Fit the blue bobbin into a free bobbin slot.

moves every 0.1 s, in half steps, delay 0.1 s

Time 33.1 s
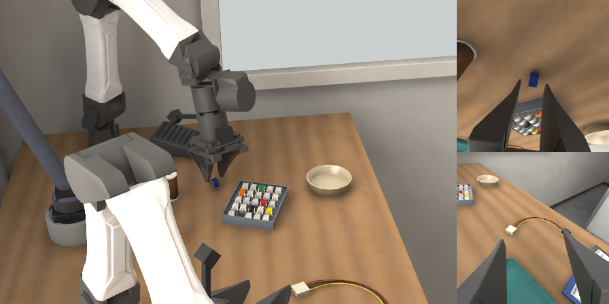C531 R505683459568523569572462442075 L482711569514597478584500555031

L501504502
hold
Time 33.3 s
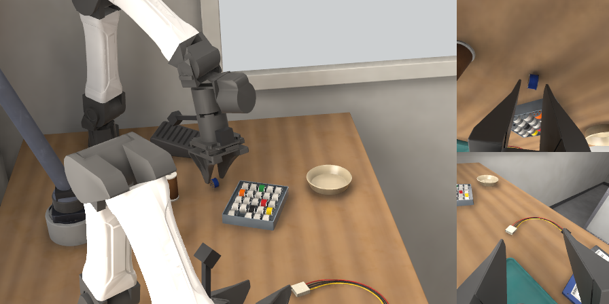C531 R505683459568523569572462442075 L482711569514597478584500555031

L500502500500500500479
hold
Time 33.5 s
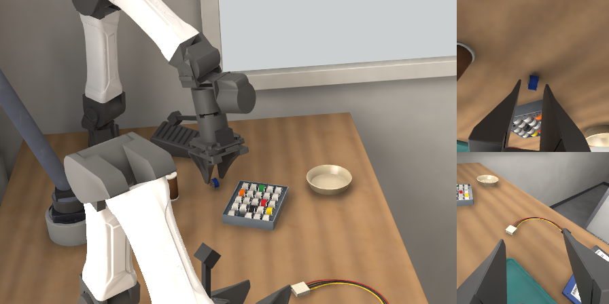C531 R505683459568523569572462442075 L482711569514597478584501555029

hold
hold
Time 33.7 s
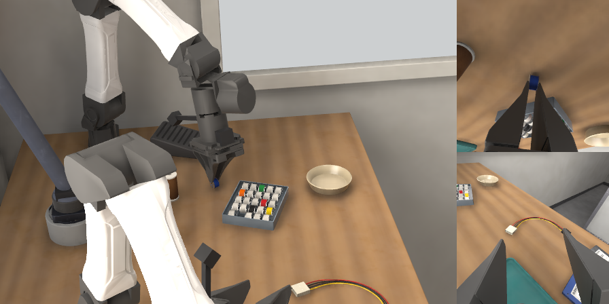C531 R505683459568523569572462442075 L482711569514597478584501555011

L502502499499500498497
hold
